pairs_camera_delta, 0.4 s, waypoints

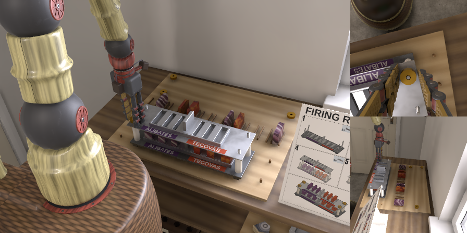R -141 2 1321, 8 77 64, -77 -36 53, 37. Base. Camera 956, -8 -77 -63

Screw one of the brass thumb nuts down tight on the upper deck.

position x=+0 y=+0 z=+1 rotation rx=-1.4 ry=-13.2 rz=-10.8 grip=-37 | base forward=+0 left=+0 turn_left=+0.0
